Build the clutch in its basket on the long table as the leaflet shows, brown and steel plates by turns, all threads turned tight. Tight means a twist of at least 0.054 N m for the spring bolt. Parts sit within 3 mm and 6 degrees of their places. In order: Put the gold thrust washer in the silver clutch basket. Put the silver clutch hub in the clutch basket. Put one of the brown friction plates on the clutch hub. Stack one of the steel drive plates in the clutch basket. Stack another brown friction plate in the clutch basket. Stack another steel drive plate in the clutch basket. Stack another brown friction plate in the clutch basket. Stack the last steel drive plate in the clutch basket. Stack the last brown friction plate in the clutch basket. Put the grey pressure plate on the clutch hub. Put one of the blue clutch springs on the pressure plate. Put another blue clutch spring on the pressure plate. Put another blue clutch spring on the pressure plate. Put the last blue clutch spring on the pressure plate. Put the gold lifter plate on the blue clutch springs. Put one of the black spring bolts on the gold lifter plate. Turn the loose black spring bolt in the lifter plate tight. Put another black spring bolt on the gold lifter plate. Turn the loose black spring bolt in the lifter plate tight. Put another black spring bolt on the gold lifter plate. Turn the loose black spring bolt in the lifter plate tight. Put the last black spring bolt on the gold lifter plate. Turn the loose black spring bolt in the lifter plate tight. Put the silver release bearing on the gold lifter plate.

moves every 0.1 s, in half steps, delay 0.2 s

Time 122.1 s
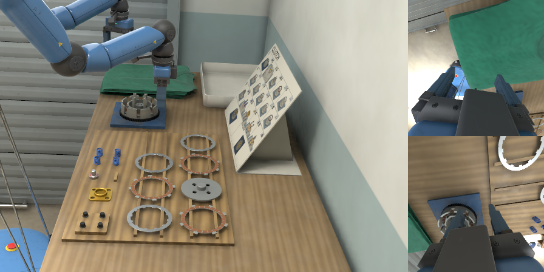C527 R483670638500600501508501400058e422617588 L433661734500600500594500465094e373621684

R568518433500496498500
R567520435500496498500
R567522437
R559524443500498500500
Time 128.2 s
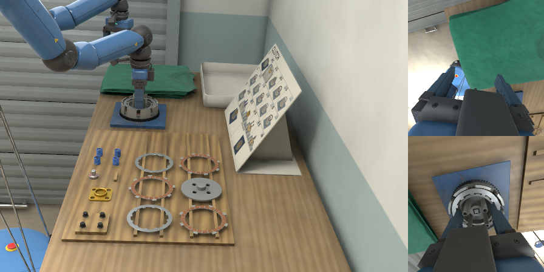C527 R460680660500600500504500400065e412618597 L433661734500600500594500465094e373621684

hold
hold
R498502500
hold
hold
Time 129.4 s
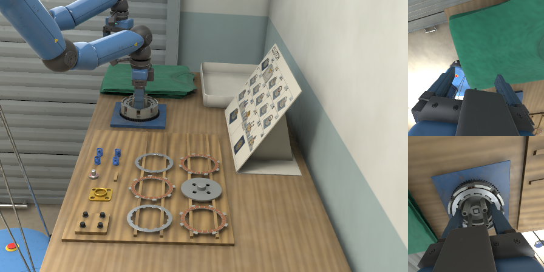C527 R460680660500600500504500400057e411618597 L433661734500600500594500465094e373621684

hold
hold
R500466500
R502436494
R520446469500498500500
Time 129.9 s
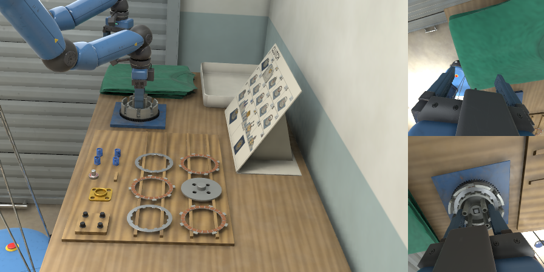C527 R460677660500600500504500400057e411618596 L433661734500600500594500465094e373621684

R537470440500494500500
R548486422500494502500
R555496415498494502500
R555504413498494500500
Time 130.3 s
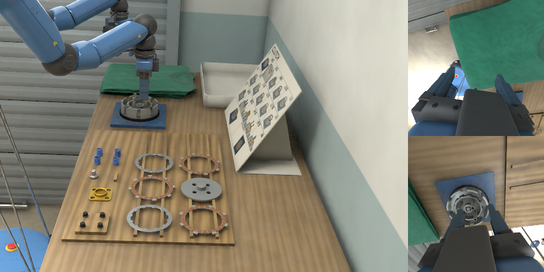C527 R469668646500600501508501400057e413620591 L433661734500600500594500465094e373621684

R555510415500494498500
R555510415500494500500
R553510415498494500500
R553512415498494500500
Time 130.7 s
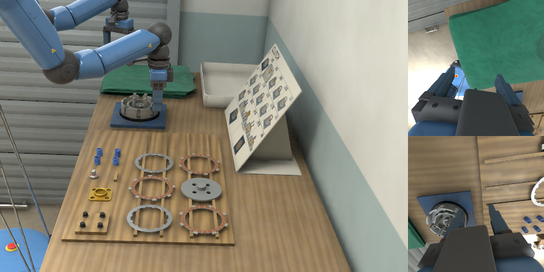C527 R481670627499600501513501401057e416622582 L433661734500600500594500465094e373621684

R555512415500494500500
R555510415500494498500
R555512415498494498500
R554512417498494500500
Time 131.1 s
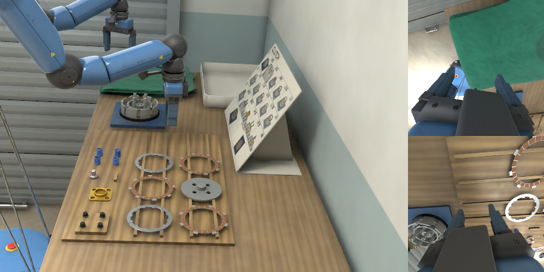C527 R492673610500600501517501401057e420622576 L433661734500600500594500465094e373621684

R552510417500494500500
R554512417500494498500
R552516417500494500500
R546520426500494500500
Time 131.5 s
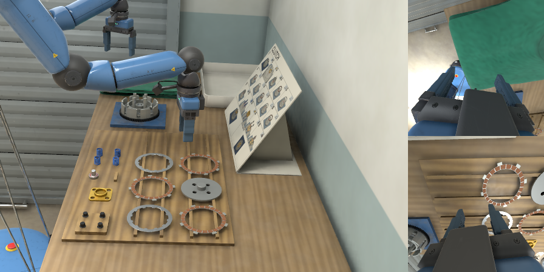C527 R505676589500600500522500402057e427619570 L433661734500600500594500465094e373621684

R537526440
R522528467498498498500
R507524490
R498514500
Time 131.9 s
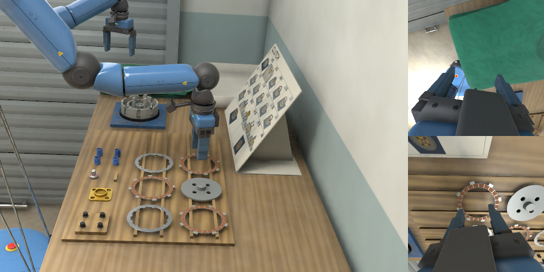C527 R512681579500600500525500403057e434616565 L433661733500600500594500465094e373621684

hold
hold
hold
R500514500
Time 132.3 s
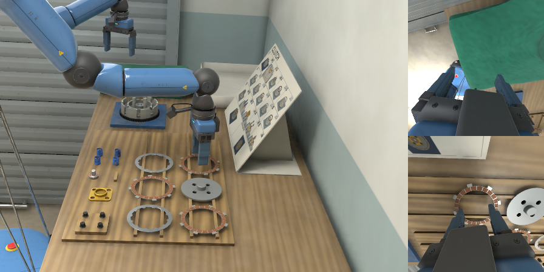C527 R512683579500600500525500403057e433616565 L433661734500600500594500465094e373621684

R500526500
R500522500
R500514500
hold
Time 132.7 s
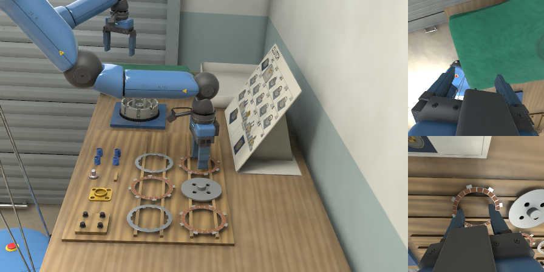C527 R512688579500600500525500403057e434615565 L433661734500600500594500465094e373621684

hold
hold
R500500500
R500500500500500500514
hold
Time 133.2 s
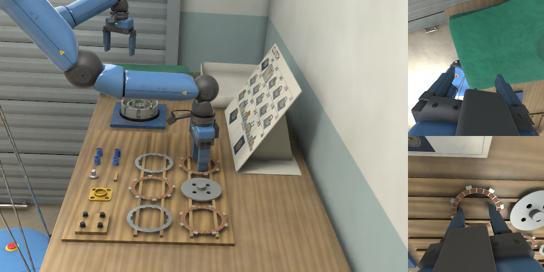C527 R512688579500600500525500403057e434615566 L433661734500600500594500465094e373621684

hold
hold
hold
hold
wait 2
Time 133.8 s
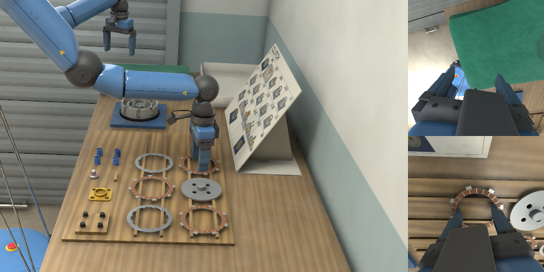C527 R512688579500600500525500403068e434615566 L433661734500600500594500465094e373621684

R500486500
R498472504
R480464529500502500500
R463464556500506500500
R452468574500508500500
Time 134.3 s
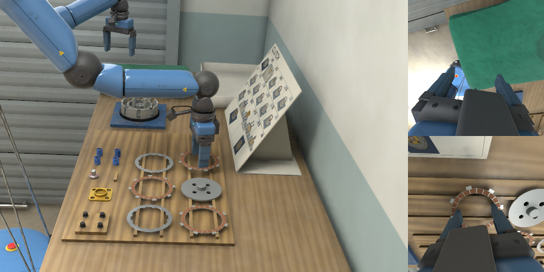C527 R509682583500600500523500403068e432617566 L433661733500600500594500465094e373621684

R446476583500508502500
R445480585500508502500
R445482585500508500500
R446482583502508500500
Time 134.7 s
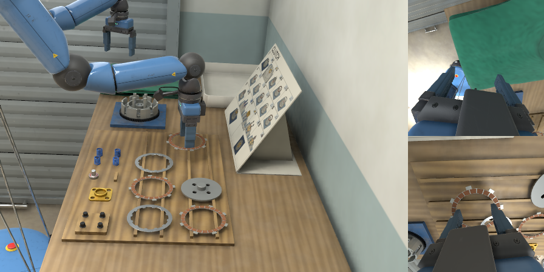C527 R498677601500600499517499401068e424621572 L433661734500600500594500465094e373621684

R446482583502508500500
R445482585500508502500
R445482585500508502500
R447480585500508500500
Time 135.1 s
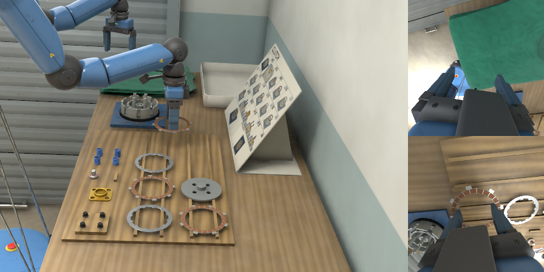C527 R485673620500600500511500401068e418622578 L433661734500600500594500465094e373621684

R445482585502508500500
R446482583502508500500
R446482583500508500500
R445484585500508500500
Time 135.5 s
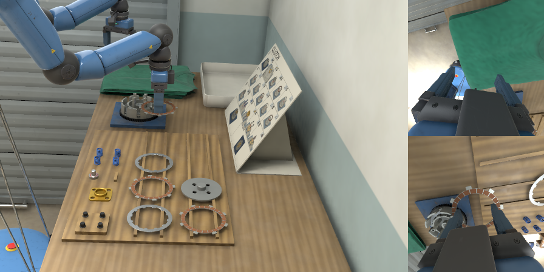C527 R475669637500600500505500400068e415622586 L433661734500600500594500465094e373621684

R448490583502508502500
R452500576502506502500
R461508562500506500500
R476516535
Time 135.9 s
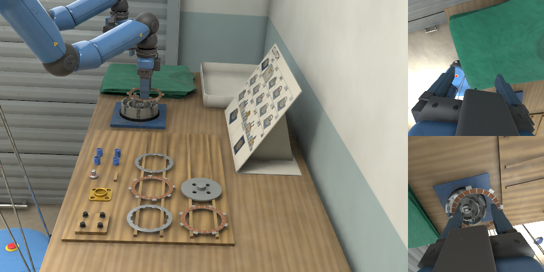C527 R463667655500600500500500400068e413619595 L433661734500600500594500465094e373621684

R493518510
R500512500
hold
hold
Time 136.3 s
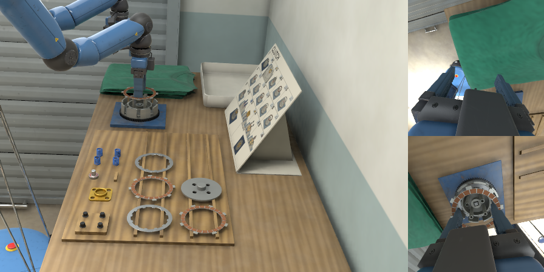C527 R460671660500600500498500400068e412618597 L433661734500600500594500465094e373621684

hold
R500512500
R500526500
R500530498
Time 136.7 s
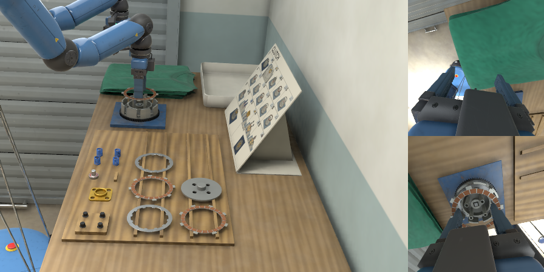C527 R460672660500600500498500400068e412618597 L433661734500600500594500465094e373621684

R500528498
R498522498
R498514500
R500508502
